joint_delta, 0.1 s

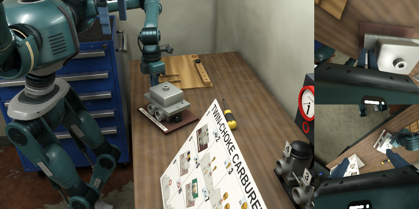R joints 148 31 -116 93 -42 98 -127, 389 -147 411, 0 0 -100, 0 100 0, 110. L joints 95 25 -103 103 -89 78 120, 429 56 89, 3 -1 -100, 67 -74 3, 8. Torso joints 419. Base. Camera 738 -925 674, -25 80 -54, 96 26 -5

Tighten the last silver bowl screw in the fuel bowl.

R500500500499500500499500 L498499499502494497439492 B500500500
